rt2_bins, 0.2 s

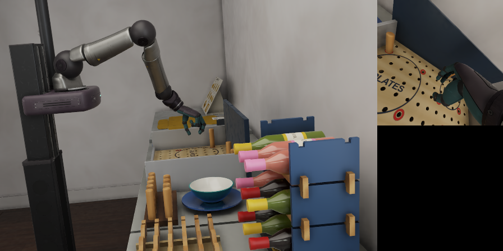R 558 152 169, 6 0 -100, 100 -2 6, 34, tips 15 22 124, 24 71 125, 6 71 125, -10 40 66, -22 39 60. Base. Camera 497 -1664 556, 2 98 -19, 100 -4 -8

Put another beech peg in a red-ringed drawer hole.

0 113 93 129 128 127 115 165 128 128 128 128 128 128 128 128 128 128 128 128 128 128 128 128 128 128
